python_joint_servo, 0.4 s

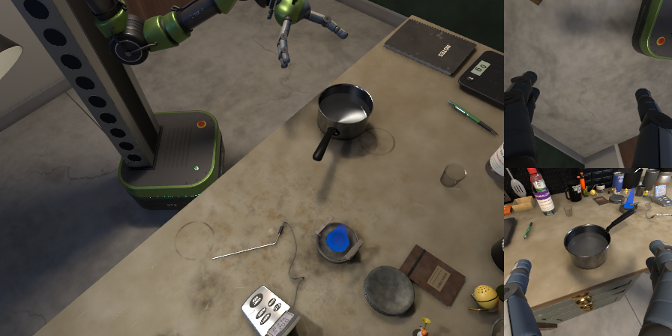R joints -7 5 110 -32 -49 136, 638 -312 1047, 46 -79 -41, -87 -50 0, 126, tips 0 -85 139, 12 84 141, -12 84 141. L joints 0 39 36 0 -116 0, 600 221 790, 0 0 -100, -100 0 0, 126, tips 0 75 145, 12 -74 147, -12 -74 147. Torso joints 661. Camera 542 -1003 1602, -8 54 -84, 100 1 -8
right.servo_j([-0.126, 0.080, 1.919, -0.551, -0.854, 2.375])
right.gripper.move(0.126)
right.move_thumb(0.000, -0.085, 0.139)
right.move_index(0.012, 0.084, 0.141)
right.move_middle(-0.012, 0.084, 0.141)
left.servo_j([-0.001, 0.684, 0.635, 0.000, -2.016, 0.001])
left.gripper.move(0.126)
left.move_thumb(0.000, 0.075, 0.145)
left.move_index(0.012, -0.074, 0.147)
left.move_middle(-0.012, -0.074, 0.147)
torso.move(0.661)

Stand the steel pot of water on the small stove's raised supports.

right.servo_j([-0.126, 0.085, 1.928, -0.546, -0.865, 2.367])
right.move_index(0.012, 0.084, 0.140)
right.move_middle(-0.012, 0.084, 0.140)
left.servo_j([0.000, 0.685, 0.632, 0.000, -2.015, 0.000])
torso.move(0.656)
